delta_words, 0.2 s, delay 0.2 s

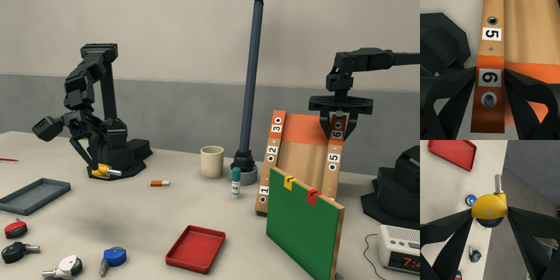R -240 262 601, 31 78 -54, -4 -56 -83, 46. L 341 257 792, 11 98 19, -90 2 43, 36. Camera 469, 0 32 95, 100 1 0

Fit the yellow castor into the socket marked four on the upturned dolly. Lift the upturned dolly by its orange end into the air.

R right 54 up 49 near 9 tipnear 11 ccw 23 tipleft 12 close 10 L left 12 up 31 near 28 tipnear 8 ccw 1 tipleft 4 close 10
